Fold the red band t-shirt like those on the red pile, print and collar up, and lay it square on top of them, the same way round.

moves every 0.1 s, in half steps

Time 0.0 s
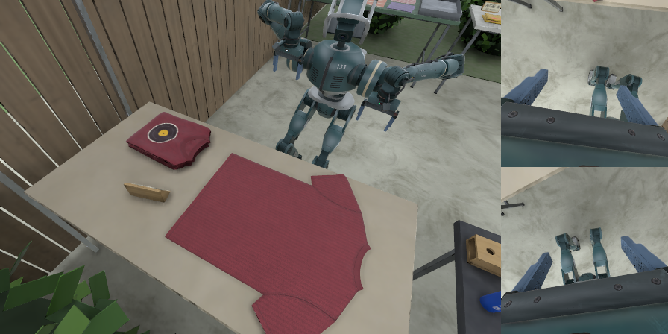C550 R545639506499600499420500559110e526598577 L636662448500600499420500560110e705612478

hold
B503500501
B511502503
B522504505
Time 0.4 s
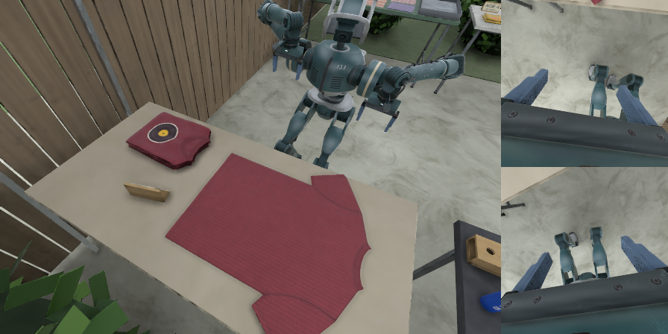C550 R544639503499600499419500559110e525598575 L635661446500600499419500559110e704612477

B533506508
B542507511
B550509513
B556510514
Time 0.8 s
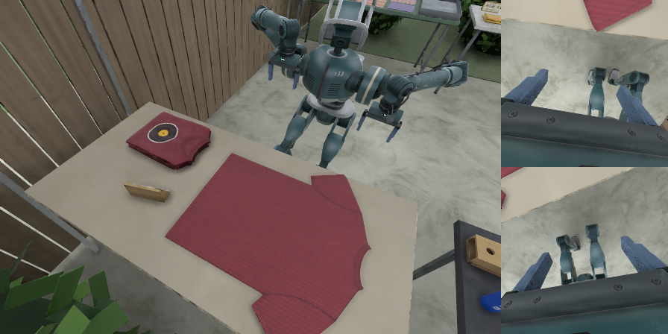C550 R539639485499600499418500557110e517598556 L631662431500600499418500557110e699612463

B561511515
B564511516
B565511517
B563511516
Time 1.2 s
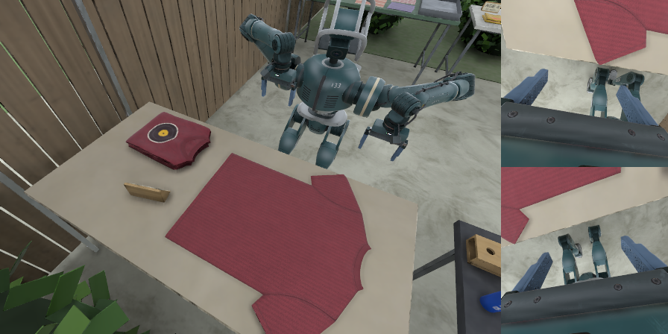C550 R530639451500600499415500552110e506598525 L625662403500600499415500552110e692612442

B560511515
B555510514
B548509513
B541507511
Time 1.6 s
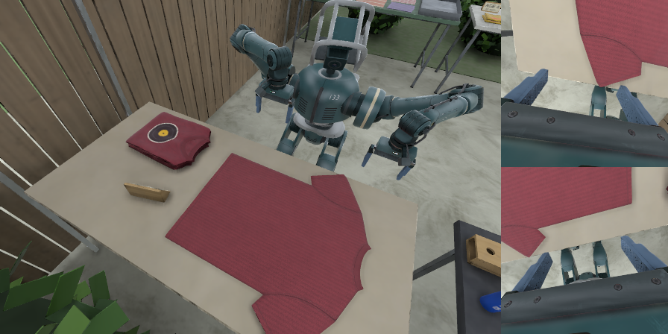C550 R525639426500600500412500548110e497598497 L622662381500600499413500549110e687612422

B532505508
B522503505
B510502503
hold
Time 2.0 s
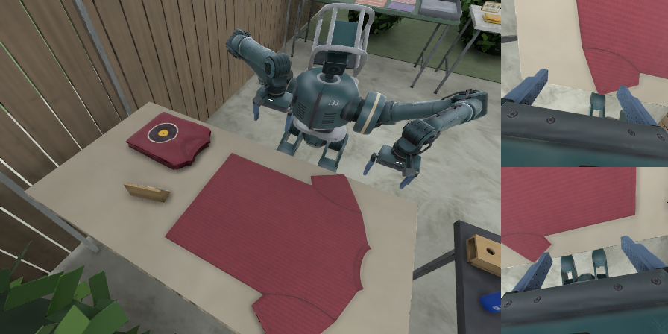C550 R523639417500600500412500547110e494598485 L621662374500600500412500547110e685612414

hold
hold
hold
hold
hold
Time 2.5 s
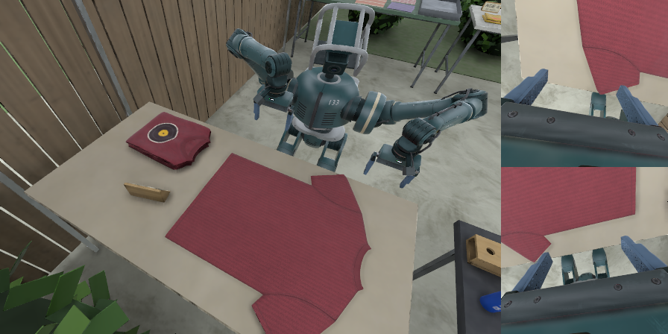C550 R523639418499600499412500547110e494598486 L621662375500600499412500547110e685612414

hold
R500492500e500492500 L500492500e500492500
R500480500e500480500 L500480500e500480500
R500468500e500466500 L500466500e500466500
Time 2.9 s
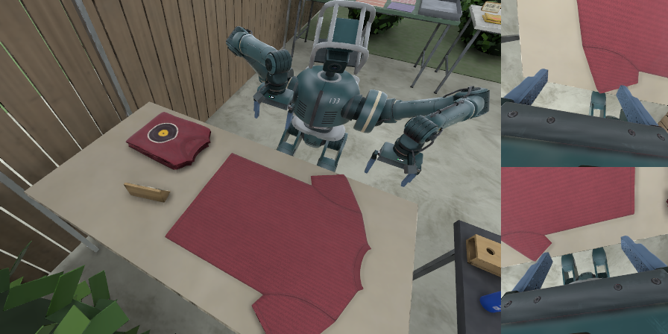C550 R523636418500600499412500547110e494596486 L621659374500600499412500547110e685610414

R500456500e500458500 L500456500e500458500
R500448500e503456499 L500448500e499454502
R500450500e503458499 L500450500e497456501
R500456500e500460500 L500458500e500458500
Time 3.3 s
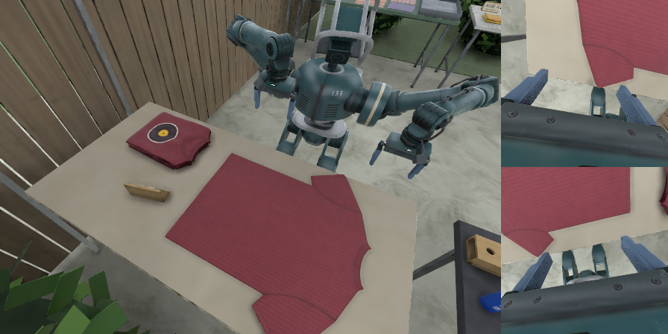C550 R523626418500600499412500547110e495587485 L621649374500600499412500547110e685601414

R500460500e500458500 L500460500e500458500
R500460500e500458500 L500460500e500458500
R500460500e500460500 L500460500e500460500
R500460500e500460500 L500462500e500460500
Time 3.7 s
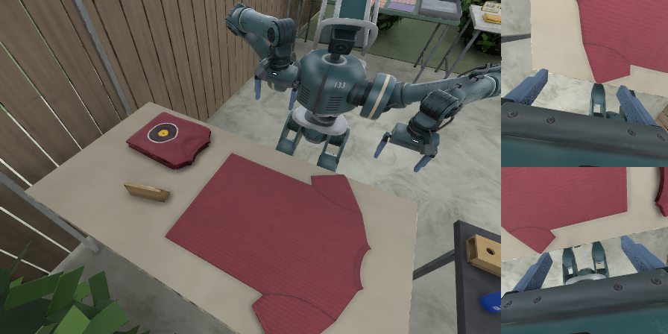C550 R523617418500600499412500547110e495577485 L621640374500600499412500547110e685592414

R500460500e500460500 L500460500e500460500
R500460500e500460500 L500460500e500460500
R500462500e500460500 L500462500e500462500
R500462500e500460500 L500462500e500460500
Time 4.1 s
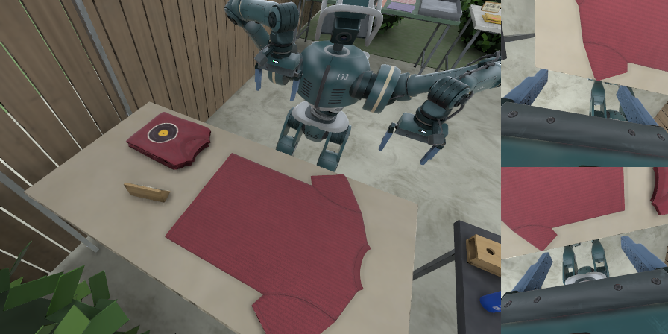C550 R523607418500600499412500547110e495569485 L621630374500600499412500547110e685583414

R500462500e500460500 L500462500e500460500
R500468500e497462501 L500468500e501464498
R500480500e496470500 L500480500e502472496
hold
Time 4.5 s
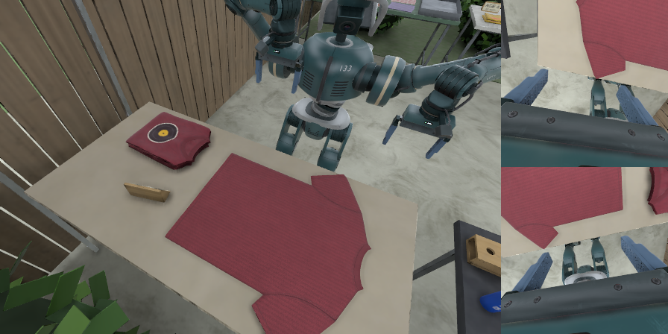C550 R523601418499600499412500547110e494560485 L621624374500600499412500547110e685575414

hold
hold
hold
hold
hold
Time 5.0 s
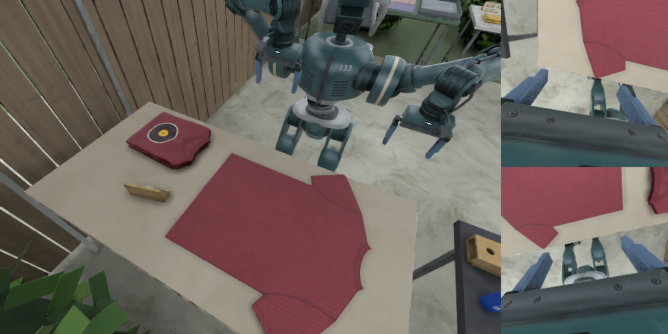C550 R523601418500600499412500547110e494560485 L621624374500600499412500547110e685575414

L504500500500498500500
L512504499500496500500
L521510497500492500500
L532514497500488500500e521512512
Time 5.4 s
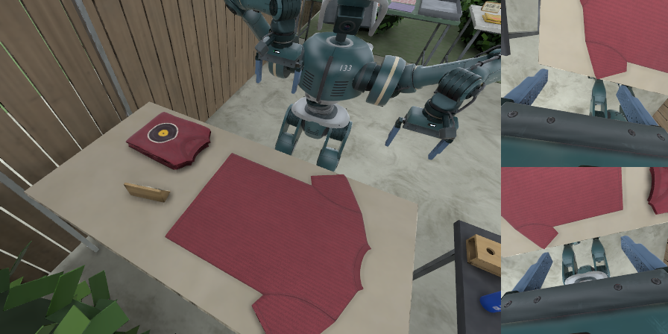C550 R523601418500600499412500547110e494560485 L625626374500600499410500543110e687576414

L541520497500484500500e525516516
L547526500501482498500e532524517
L550534501503480499500e534532516
L550542506503480499500e538538518
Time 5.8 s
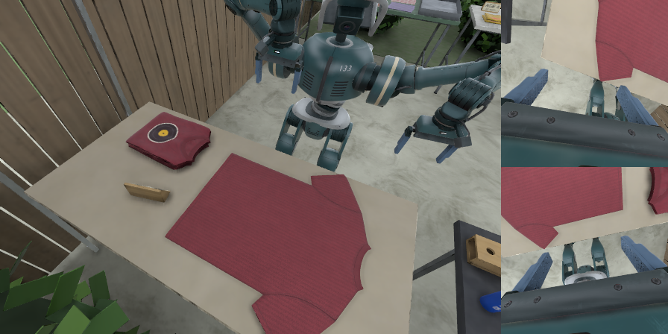C550 R523601418500600499412500547110e494561485 L635632374500600500405500530110e694582418

L549548509504480502500e537546515
L542556515505480503500e537552515
L533564520508480502500e534558512
L522570524508484502500
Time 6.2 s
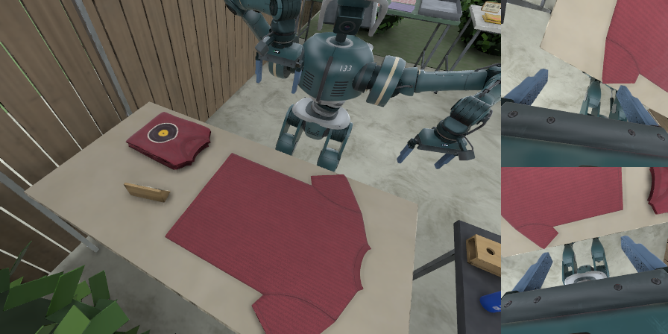C550 R523601418500600499412500547110e494561485 L643646377498600505401497515110e702593421

L510572527510488502500e524570500
L495574531510492502500e516570494
L478574534507496503500e508574488
L463570536507500503500e500576480
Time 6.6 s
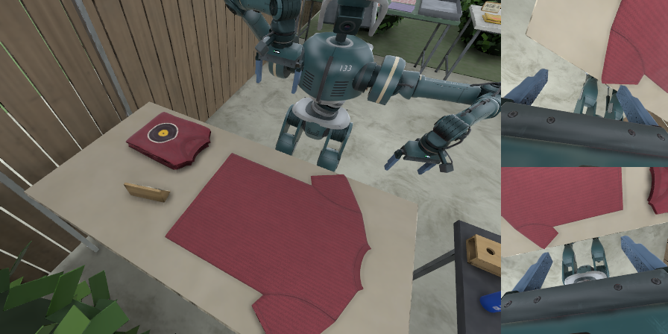C550 R523601418500600499412500547110e494560485 L641662384494599511401493510110e706609420

L453562540507504503500
L445558543505508503500e482572467
L439548542502512501500e474564461
L433540539499514502500e465552457
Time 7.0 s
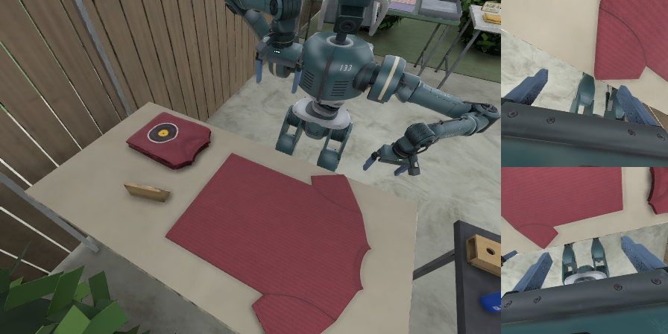C550 R523601418499600499412500547110e494560485 L628674393494599514402492516110e702625414

L435532540497516501500e459546456
L439526540496518498500e455536455
L445520538494520499500e454522457
L450514536492520498500e458516458
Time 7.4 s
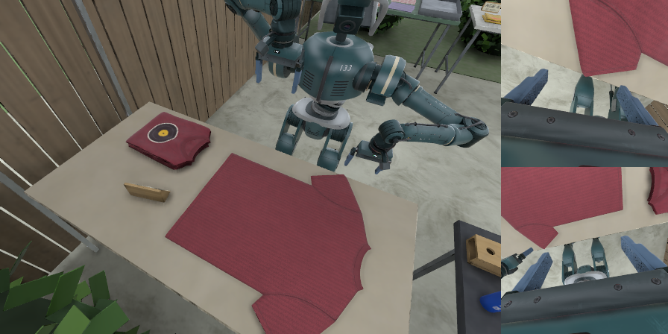C550 R523601418499600499412500547110e494560485 L615679401497599511405493530110e693633404

L458512533492518498500e458510463
L465508528492516498500e462504467
L471506524492514498500e465498471
L477504520492512498500e467500476
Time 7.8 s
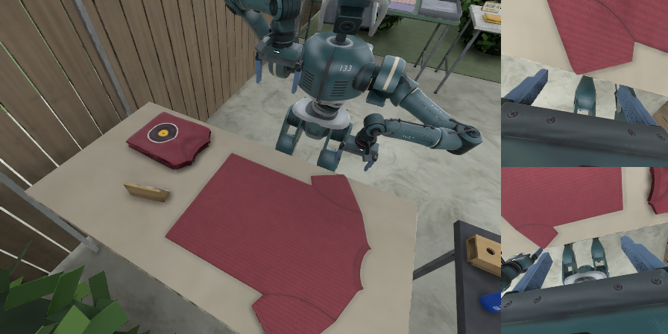C550 R523601418499600499412500547110e494560485 L608681407499600504409498542110e683634396

L483502517492510498500e472496480
L490502513494508499500e480494486
L492500507496506500500e486496491
L496500505e495500496
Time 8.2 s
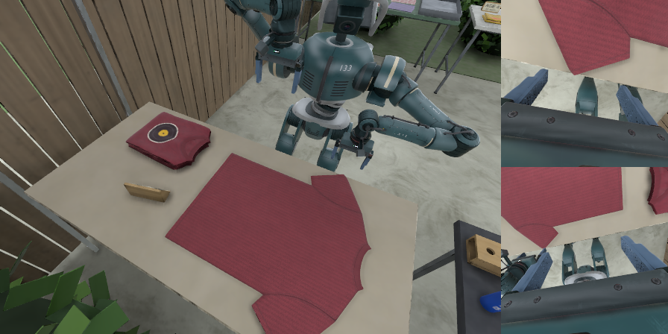C550 R523601418499600499412500547110e494560485 L605681410500600500412500547110e678633392

L499500502500502500500e496498498
hold
L500500500
hold
R497502501500500500497 L500502500500500500497
